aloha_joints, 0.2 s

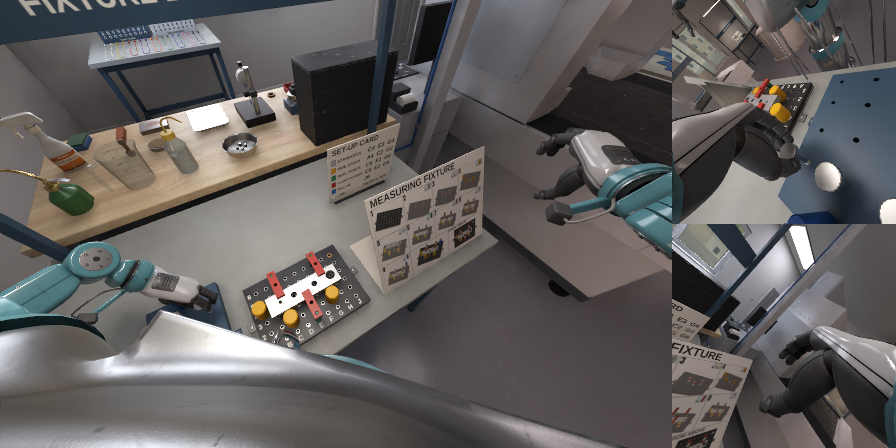R joints 42 63 -39 134 17 -69 62, 502 -269 384, 56 0 -83, 83 0 56, 65, tips 15 6 125, 24 87 125, 7 87 126. L joints -50 52 27 113 94 -65 -86, 184 388 91, 0 0 -100, -26 96 0, 24, tips 15 -28 124, 24 -66 126, 7 -67 126. Torso joints 472. Base. Head 14 53. Camera 97 18 660, 58 15 -80, 25 -97 0
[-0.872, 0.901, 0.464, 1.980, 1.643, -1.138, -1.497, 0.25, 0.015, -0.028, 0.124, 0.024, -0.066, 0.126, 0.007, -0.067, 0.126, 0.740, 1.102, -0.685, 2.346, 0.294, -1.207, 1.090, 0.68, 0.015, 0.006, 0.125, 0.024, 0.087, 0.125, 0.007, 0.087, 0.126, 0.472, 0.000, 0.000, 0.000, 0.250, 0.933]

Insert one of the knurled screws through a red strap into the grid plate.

[-0.900, 0.865, 0.593, 2.070, 1.643, -1.231, -1.417, 0.10, 0.016, -0.035, 0.123, 0.023, -0.062, 0.125, 0.007, -0.064, 0.125, 0.741, 1.104, -0.684, 2.347, 0.296, -1.207, 1.090, 0.69, 0.015, 0.006, 0.125, 0.024, 0.086, 0.125, 0.007, 0.087, 0.126, 0.471, 0.000, 0.000, 0.000, 0.249, 0.933]
